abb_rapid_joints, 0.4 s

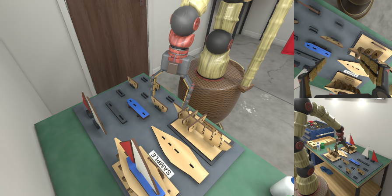R joints -19 -11 26 112 0 41 -17, 471 152 927, 19 6 -98, -58 81 -6, 118. Torso joints 56. Base. Camera 765 501 1361, -36 -63 -69, -85 52 -4
MoveAbsJ [-19.1,-11.3,25.6,112.4,-0.4,41.4,-16.7], vmax, fine, tool0;
g_MoveTo 118.1;
Set_torso [56.5];
Set_base [0.0,0.0,0.0];

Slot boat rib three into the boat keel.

MoveAbsJ [-13.8,0.6,22.9,102.1,-0.6,59.7,-2.6], vmax, fine, tool0;
Set_base [-0.1,0.1,0.0];
